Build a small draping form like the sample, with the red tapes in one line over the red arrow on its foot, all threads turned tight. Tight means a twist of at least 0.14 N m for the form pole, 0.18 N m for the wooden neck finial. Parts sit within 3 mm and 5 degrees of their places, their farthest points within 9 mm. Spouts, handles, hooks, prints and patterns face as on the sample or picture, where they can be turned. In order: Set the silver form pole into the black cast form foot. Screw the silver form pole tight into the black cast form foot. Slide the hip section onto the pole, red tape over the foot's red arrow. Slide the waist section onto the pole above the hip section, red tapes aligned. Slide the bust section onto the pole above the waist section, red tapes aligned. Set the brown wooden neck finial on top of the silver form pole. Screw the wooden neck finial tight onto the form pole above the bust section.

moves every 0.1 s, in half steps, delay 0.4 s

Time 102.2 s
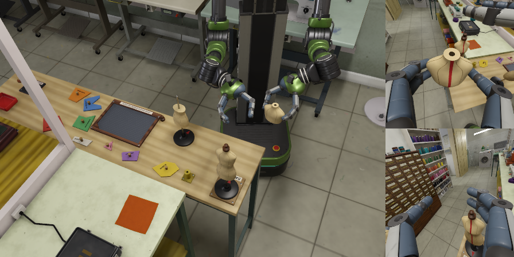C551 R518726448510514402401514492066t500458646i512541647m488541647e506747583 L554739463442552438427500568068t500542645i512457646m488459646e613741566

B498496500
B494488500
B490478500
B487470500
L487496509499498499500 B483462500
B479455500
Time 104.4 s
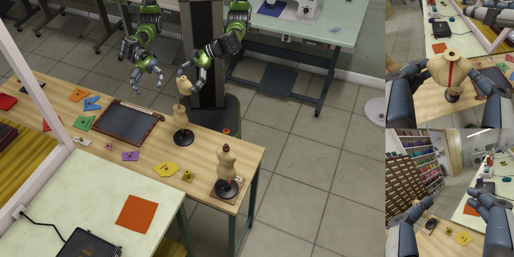C551 R432726492510514402401515492066t500458646i512541647m488541647e419747628 L467739507442552437426500568068t500542645i512457646m488459646e525741610

R506498500
hold
L503498503
hold
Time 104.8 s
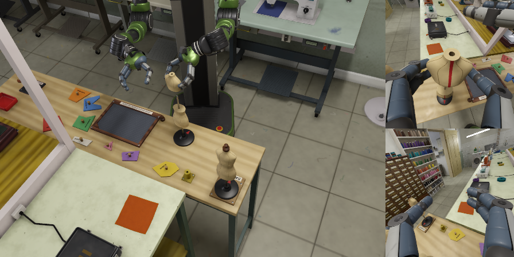C551 R423726496510514402401515492066t500458646i512541647m488541647e412747631 L459739511442552437426500568068t500542645i512457646m488459646e519741613

hold
hold
hold
hold
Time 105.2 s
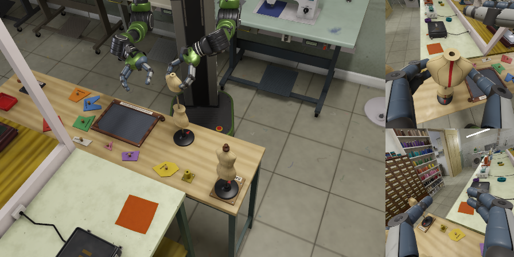C551 R425726495510514402401514492066t500458646i512541647m488541647e412747631 L460740510442552437426500568068t500542645i512457646m488459646e519741613

hold
hold
hold
hold
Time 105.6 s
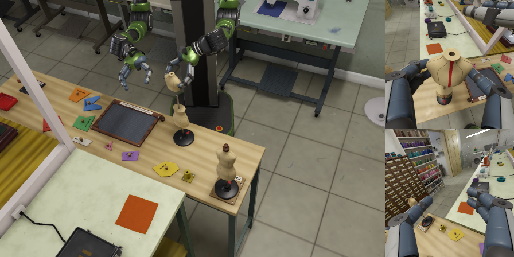C551 R424726496510514402401514492066t500458646i512541647m488541647e412747631 L459739511442552437427500568068t500542645i512457646m488459646e519741614

L501500504
L507514502
L511528500
L510538499
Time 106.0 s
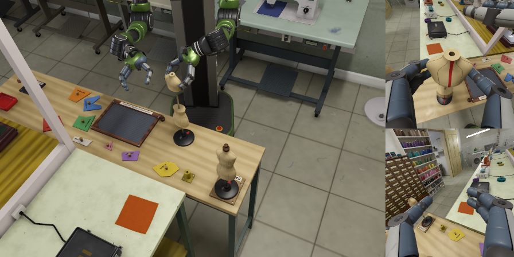C551 R424726495510514402401514492066t500458646i512541647m488541647e412747631 L459739510442552437426500568068t500542645i512457646m488459646e519741614

L507538502
L503528503501500499500
hold
hold
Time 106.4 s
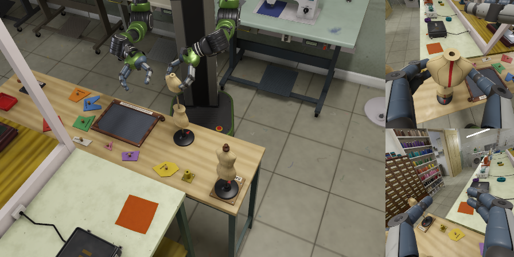C551 R424726495510514402401514492066t500458646i512541647m488541647e412747631 L460742510442552437426500568068t500542645i512457646m488459646e519741614

hold
hold
hold
hold
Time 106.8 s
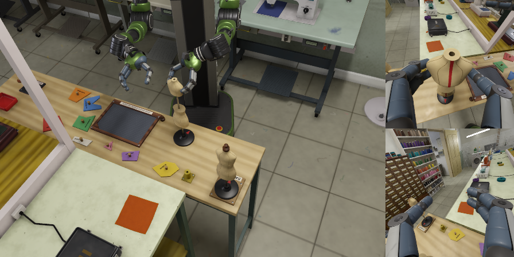C551 R424726495510514402401514492066t500458646i512541647m488541647e412747631 L461747510442553437426500568068t500542645i512457646m488459646e520742615

L503508500499500501500
L503516500
L503522500
L501522501
L501520501
L501518501
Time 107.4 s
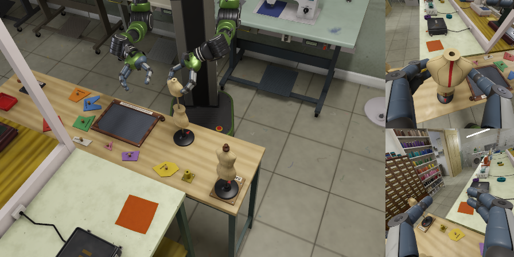C551 R424726495510514402401514492066t500458646i512541647m488541647e412747631 L461747510442553437426500568068t500542645i512457646m488459646e520742615

L501516501
L501514504
L501510504
hold
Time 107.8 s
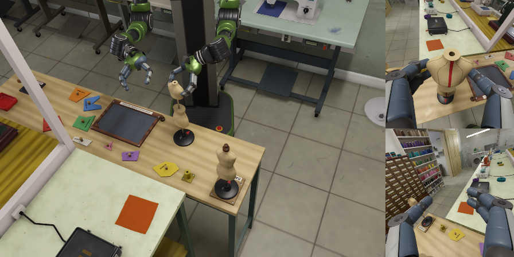C551 R424726495510514402401514492066t500458646i512541647m488541647e412747631 L461751510442552437426500568068t500542645i512457646m488459646e520742616

hold
hold
hold
L501510501
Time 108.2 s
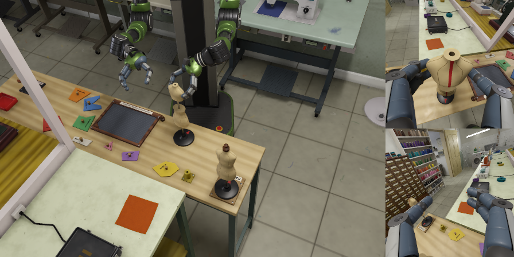C551 R424726495510514402401514492066t500458646i512541647m488541647e412747631 L461754510442552437426500568068t500542645i512457646m488459646e520743617

L501526501
L501550501501500501500
L500568503
L500574503
L500568503
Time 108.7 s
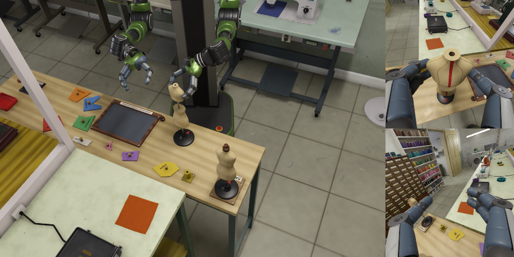C551 R424726495510514402401514492066t500458646i512541647m488541647e412747631 L461755510442552437427500568068t500542645i512457646m488459646e520743617

L500548503
L500528503t500486499i500512499m500512499
L500512503t500495500i500504500m500504500
Lt500501500i500499500m500499500
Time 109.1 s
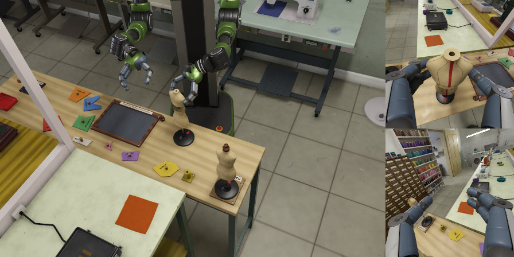C551 R424726495510514402401514492066t500458646i512541647m488541647e412747631 L461765510442552438427499568068t500542645i512457646m488459646e520743618

Lt500502500i500498500m500498500
Lt500503500i500497500m500497500
Lt500504500i500496500m500496500
L501498501500502500500t500512500i500489500m500488500
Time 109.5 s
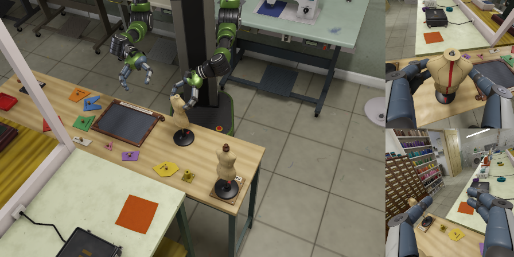C551 R424726495510514402401514492066t500458646i512541647m488541647e412747631 L461770510442552438426499568069t500543645i512456646m488459647e520743618

Lt500510500i500492500
hold
hold
hold
hold
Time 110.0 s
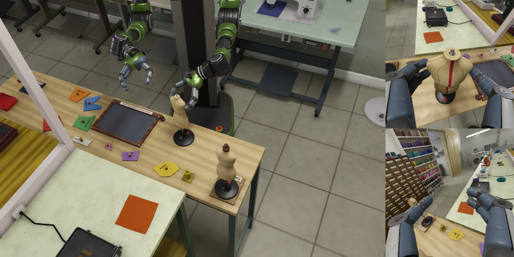C551 R424726495510514402401514492066t500458646i512541647m488541647e412747631 L461770510442552438427499568085t500551646i512449647m488451647e520743618

L514496515
L528492531t500499500
L546490553503498500500
L551490567506494500500t500497500i500502500m500503500
L534504564513486499500t500495500i500504500m500504500
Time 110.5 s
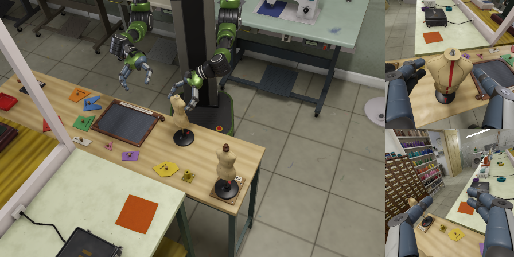C551 R424726495510514402401514492066t500458646i512541647m488541647e412747631 L461770510441552438427499568093t500556645i512446647m488445647e520743618

L506518551520478498500t500497500
L480530537527470497500t500497500
L465538527530466497500t500491500i500507500m500507500
L459540524531466496500t500499500i500501500m500501500
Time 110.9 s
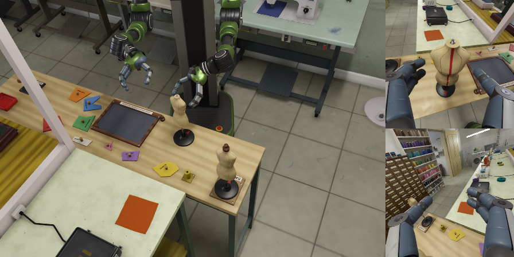C551 R424726495510514402401514492066t500458646i512541647m488541647e412747631 L467769517443554438426498567091t500554645i512446646m488446647e523747628

L457542524531466496500t500493500i500506500m500506500
L457540524531464496500t500498500m500503500
L457540524531464496500t500496500i500503500
L457540524531464496500t500490499i500507500m500507500
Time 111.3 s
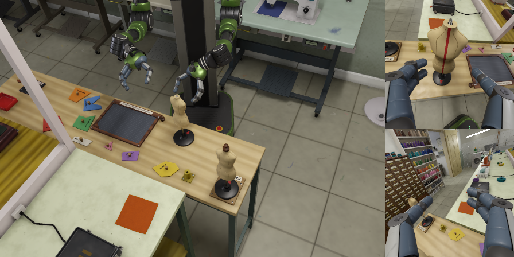C551 R424726495510514402401514492066t500458646i512541647m488541647e412747631 L465774523454564438416490553079t500548645i512452646m488451647e522749634

L457542521533466497500t500495500i500505500m500505500
L457542521533466497500t500496500i500505500m500505500
L455542519533464497500t500497500i500505500m500505500
L457540521531464496500t500497500i500505500m500505500
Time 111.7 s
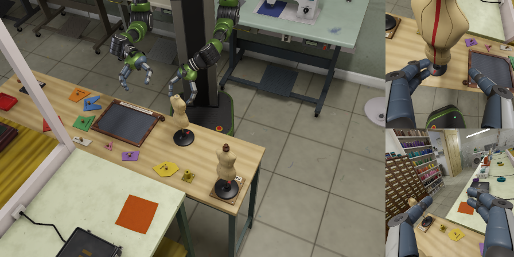C551 R424726495510514402401514492066t500458646i512541647m488541647e412747631 L458782527467575443407485533073t500545645i512455647m488455647e519749635

L457540521531464496500t500495500i500505500m500505500
L457542521531464496500t500496500i500505500m500505500
L457542521533464497500t500495500i500505500m500505500
L457542521533466497500t500496500i500505500m500505500
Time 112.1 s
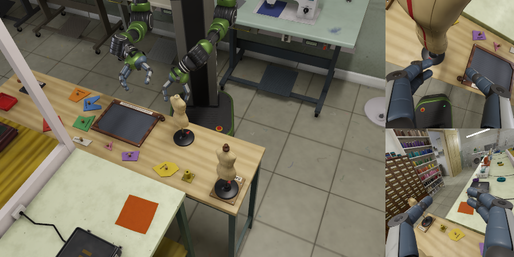C551 R424726495510514402401514492066t500458646i512541647m488541647e412747631 L451789530479586453402482511060t500538645i512461647m488461647e515748633

L458540519533466497500t500495500i500505500m500505500
L458542519533466497500t500495500i500505500m500505500
L458542519533464494500t500495500i500505500m500505500
L458542519533464494500t500495500i500505500m500505500
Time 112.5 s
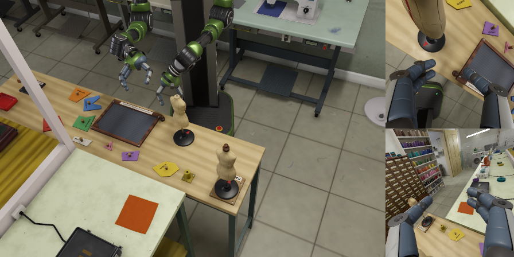C551 R424726495510514402401514492066t500458646i512541647m488541647e412747631 L444796533489593466402484488050t500533645i512467647m488466647e510746629

L460540518531464496500t500495500i500505500m500505500
L465536518527468497500i500505500m500505500
L472530514523474498500t500496499i500504499m500504499
L483518511516484499500t500499500i500502500m500502500
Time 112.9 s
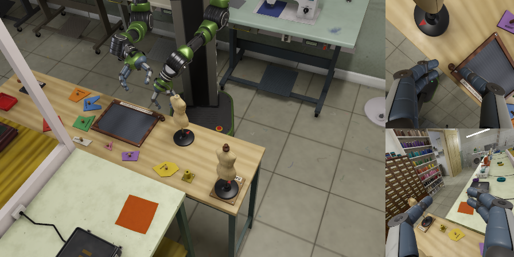C551 R424726495510514402401514492066t500458646i512541647m488541647e412747631 L437804536497598482406491467039t500528645i512472647m488472647e503742623

hold
hold
hold
hold
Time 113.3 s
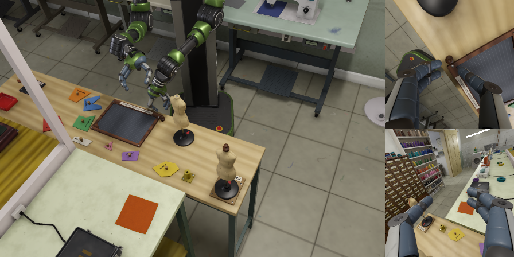C551 R424726495510514402401514492066t500458646i512541647m488541647e412747631 L432810539500600497413499451029t500523645i512477646m488477646e497738617

hold
hold
hold
hold
L504500502
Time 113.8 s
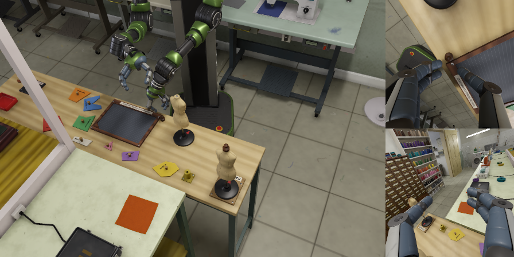C551 R424726495510514402401514492066t500458646i512541647m488541647e412747631 L431811539500600500414500449029t500523645i512478647m488477647e496737617

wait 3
L501516501
L501534501
L501556501
L501568501t500496500i500504500m500504500
L503566503i500505500m500505500
